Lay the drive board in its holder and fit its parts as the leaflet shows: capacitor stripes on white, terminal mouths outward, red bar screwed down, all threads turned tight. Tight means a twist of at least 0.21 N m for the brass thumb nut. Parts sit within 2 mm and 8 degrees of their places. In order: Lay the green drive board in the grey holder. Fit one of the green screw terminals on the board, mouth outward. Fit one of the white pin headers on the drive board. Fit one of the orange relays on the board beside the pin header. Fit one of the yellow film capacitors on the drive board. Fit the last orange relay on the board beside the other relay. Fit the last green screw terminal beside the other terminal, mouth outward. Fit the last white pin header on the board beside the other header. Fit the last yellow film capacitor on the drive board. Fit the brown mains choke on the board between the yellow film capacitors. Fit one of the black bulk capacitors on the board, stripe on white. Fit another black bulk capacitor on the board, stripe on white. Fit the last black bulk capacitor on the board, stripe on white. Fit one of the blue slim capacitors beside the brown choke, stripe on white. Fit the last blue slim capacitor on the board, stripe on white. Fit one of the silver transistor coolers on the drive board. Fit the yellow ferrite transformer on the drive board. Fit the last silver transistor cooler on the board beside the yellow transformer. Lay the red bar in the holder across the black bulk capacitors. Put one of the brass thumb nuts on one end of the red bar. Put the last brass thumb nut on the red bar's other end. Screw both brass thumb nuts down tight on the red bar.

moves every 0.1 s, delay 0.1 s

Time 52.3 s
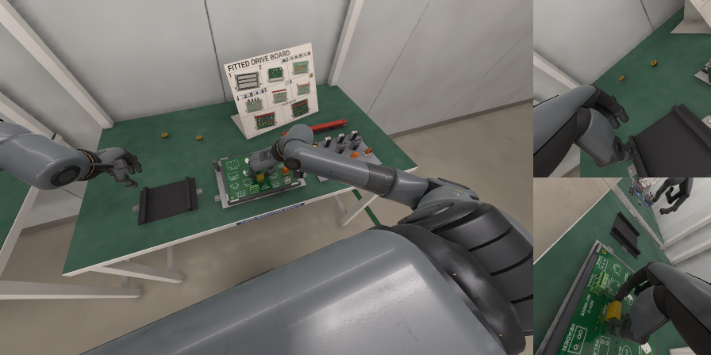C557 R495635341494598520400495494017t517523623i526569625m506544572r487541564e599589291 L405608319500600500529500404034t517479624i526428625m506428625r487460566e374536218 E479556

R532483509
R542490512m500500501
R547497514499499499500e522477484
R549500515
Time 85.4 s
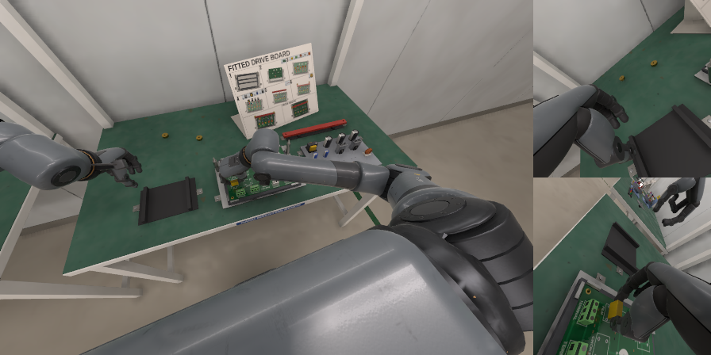C557 R472635332495598518400496495010t516528623i525564625m506545563r486543557e583594302 L405608319500600500529500404034t517479624i526428625m506428625r487460566e374536218 E479556

R500500500
hold
R500501501501500501500
R499502501501499501500
R499503501
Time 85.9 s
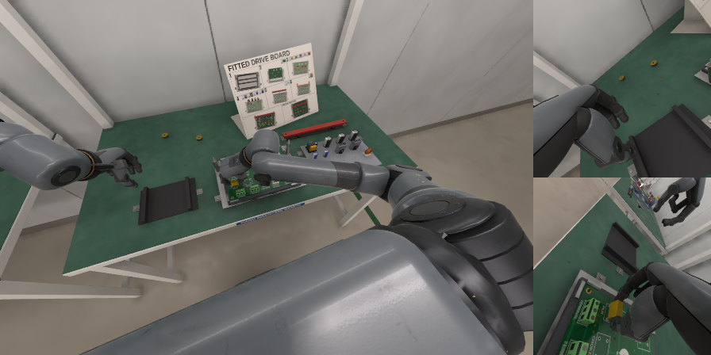C557 R472635333494598519400495495010t516528623i525564625m506545563r486543557e583594302 L405608319500600500529500404034t517479624i526428625m506428625r487460566e374536218 E479556

R499503501500499500500
R499503501
R499502501
R500502500
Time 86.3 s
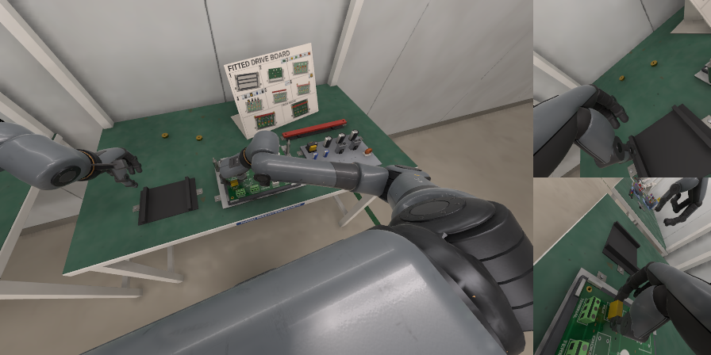C557 R471637333494598519400495493010t516528623i525564625m506545563r486543557e583594302 L405608319500600500529500404034t517479624i526428625m506428625r487460566e374536218 E479556

R500502500
R500502500
hold
hold
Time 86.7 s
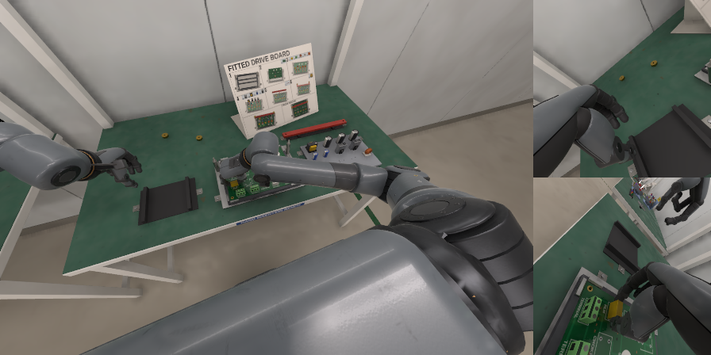C557 R471637333494598519400495493010t517528623i525564625m506545563r486543557e583594302 L405608319500600500529500404034t517479624i526428625m506428625r487460566e374536218 E479556

hold
R500500500
R500501500t504517495i499483494
Rt501506499i499494499
Rt500499500i500501500
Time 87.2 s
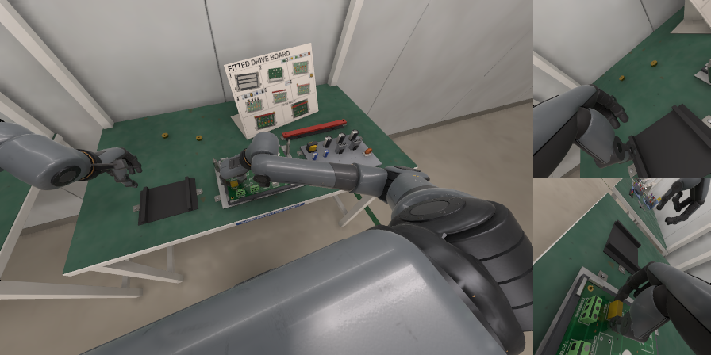C557 R471638333494598519400495493010t516528623i525564625m506545563r486543557e583594302 L405608319500600500529500404034t517479624i526428625m506428625r487460566e374536218 E479556

Rt500499500i500501500
Rt500498500i500501500
Rt500498500i500502500
Rt500497500
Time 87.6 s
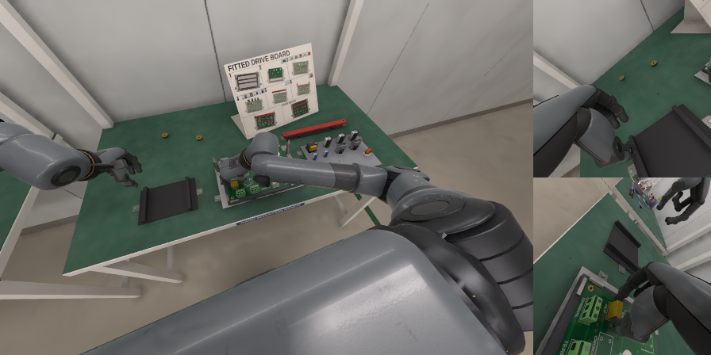C557 R471638333494598519400495493014t516525623i525566625m506545563r486543557e583594302 L405608319500600500529500404034t517479624i526428625m506428625r487460566e374536218 E479556

hold
Rt500499500i500501500m500499505r500499504
Ri500501500m500498507r500498506
R501498500t501500500m500499508r500498507
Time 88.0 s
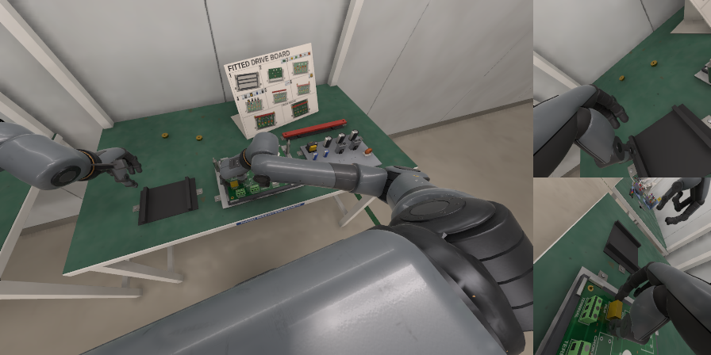C557 R471638333494598519400495493016t516523623i525568625m506544568r487541560e583594302 L405608319500600500529500404034t517479624i526428625m506428625r487460566e374536218 E479556

R501488500m500500506r500499505
R504478501t500498500i500503500m500501504r500500504
R517475504t500498500m500500503
R531477509
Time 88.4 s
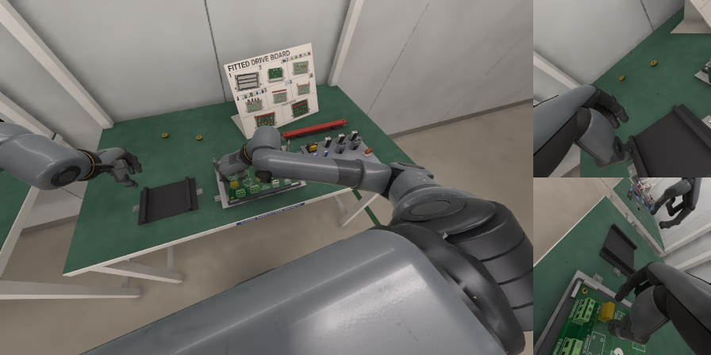C557 R475630334494598519400495493018t517522623i526571625m506544574r487540566e586590303 L405608319500600500529500404034t517479624i526428625m506428625r487460566e374536218 E479556

R542487512m500500501r500500501
R549496515
R552500516499499499500
R551500515
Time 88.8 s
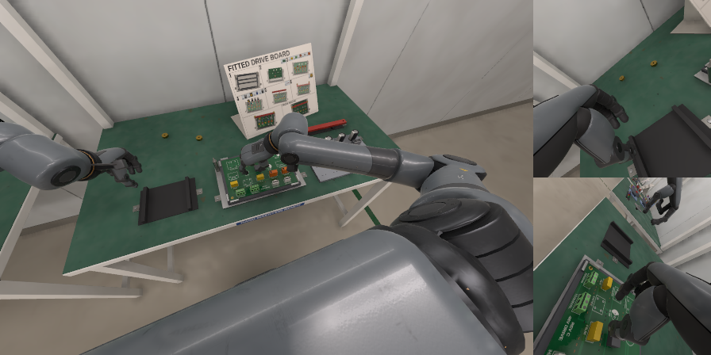C557 R495626340494598519400495493019t517522623i526571625m506544575r487540567e602578297 L404608319500600500529500404034t517479624i526428625m506428625r487460566e374536218 E479556

R551500515e527469480
R551501516
R551501516
R552500516499500499500
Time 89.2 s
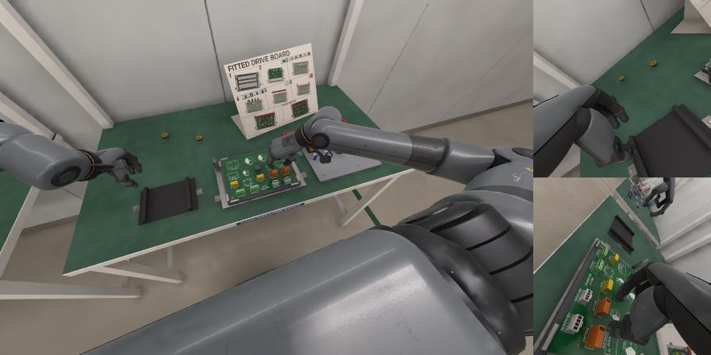C557 R518626347494598519400495492019t517522623i526571625m506544575r487540567e613563288 L404608319500600500529500404034t517479624i526428625m506428625r487460566e374536218 E479556

R552500515
R551501515499499499500
R551501515
R552500516
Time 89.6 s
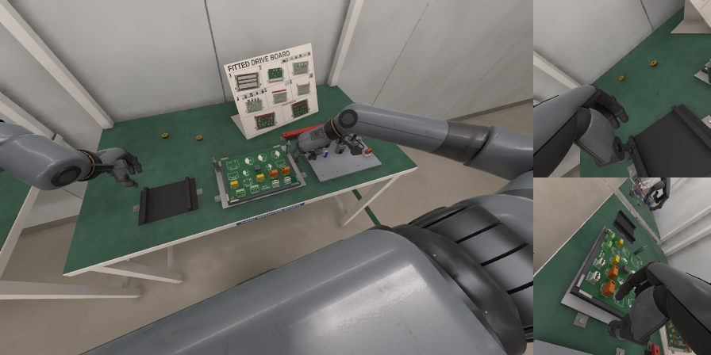C557 R541626353494598518400496491019t517522623i526571625m506544575r487540567e617555281 L405608319500600500529500404034t517479624i526428625m506428625r487460566e374536218 E479556

R552500516
R552501515e502502494
R552501515e501502497
R551501515499499499500
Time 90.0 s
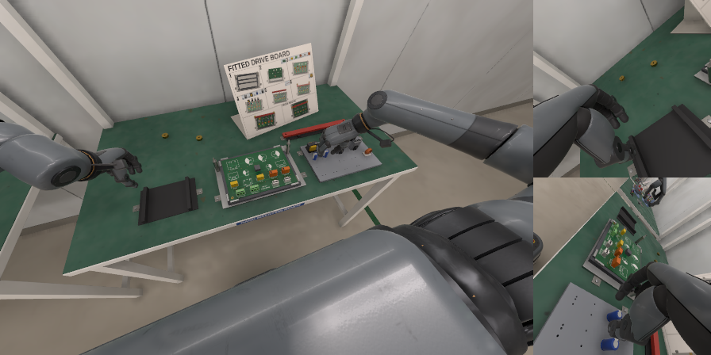C557 R564626360494598518400496491019t517522623i526571625m506544575r487540567e618555277 L404608319500600500529500404034t517479624i526428625m506428625r487460566e374536218 E479556

R551501515
R551501516
R551501515e496506508
R551501515499500498500
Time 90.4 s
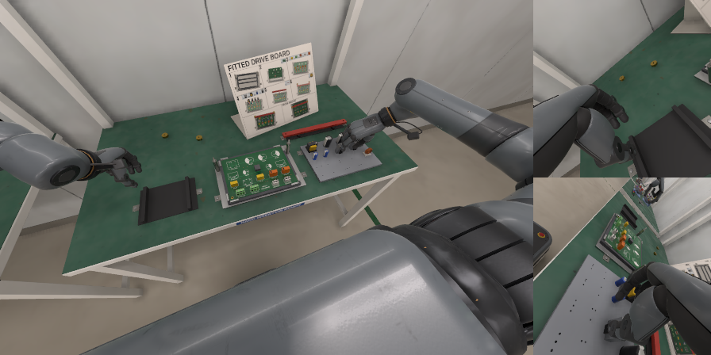C557 R587626367494598517401496490019t517522623i526571625m506544575r487540567e617559279 L404608319500600500529500404034t517479624i526428625m506428625r487460566e374536218 E479556

R551500516
R547502515
R534507510
R520510506
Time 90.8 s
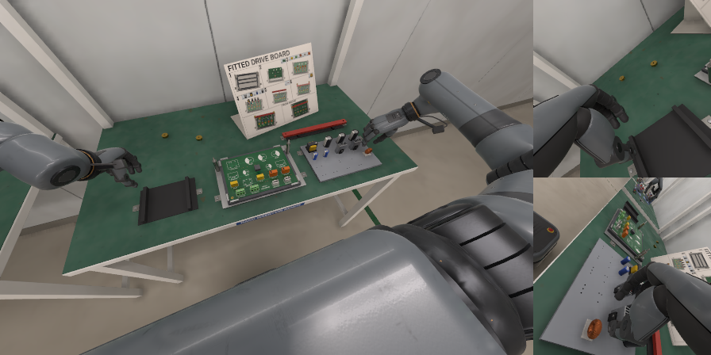C557 R606627372495598517401497490019t517522623i526571625m506544575r487540567e613564287 L404608319500600500529500404034t517479624i526428625m506428625r487460566e374536218 E479556

R509507503
R502502501
hold
hold
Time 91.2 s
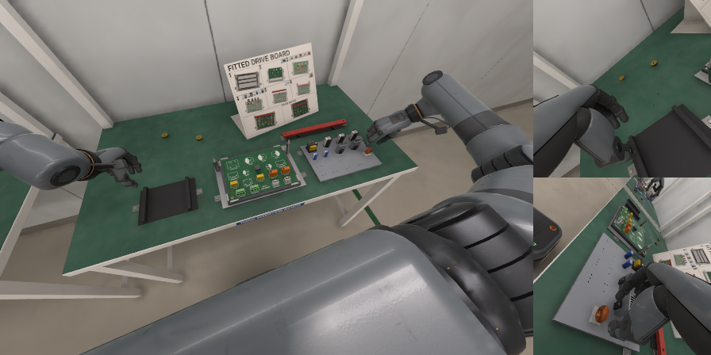C557 R609629373496598517400497490019t517522623i526571625m506544575r487540567e612566289 L405608319500600500529500404034t517479624i526428625m506428625r487460566e374536218 E479556

R500507499
R500514499
R500516500
R501515501
